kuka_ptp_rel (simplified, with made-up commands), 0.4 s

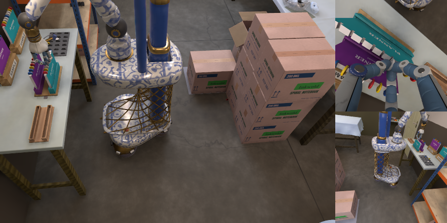R joints 5 19 21 116 -10 48 -75, 445 86 934, -1 -1 -100, -11 99 -1, 0, tips 0 -9 146, 3 6 143, -7 5 146. Torso joints 513. Base. Camera -14 1177 1915, -12 -58 -80, -99 13 6

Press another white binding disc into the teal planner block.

PTP_REL {A1 -0.21, A2 1.04, A3 -0.29, A4 0.38, A5 -0.57, A6 -1.35, A7 0.39}
GRIP(20.6)
